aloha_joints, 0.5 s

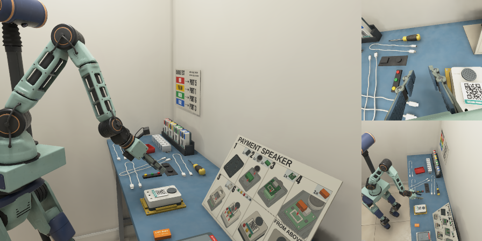R joints -36 32 -21 130 -60 -38 -147, 490 261 917, 41 56 -72, 81 -59 0, 41. Torso joints 368. Base. Camera 898 -672 1348, -30 93 -22, 95 31 0
[-0.629, 0.555, -0.372, 2.272, -1.042, -0.670, -2.561, 0.30, 0.368, 0.000, 0.000, 0.000]

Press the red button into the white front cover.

[-0.733, 0.628, -0.270, 2.189, -1.046, -0.659, -2.586, 0.21, 0.368, 0.000, 0.000, 0.000]
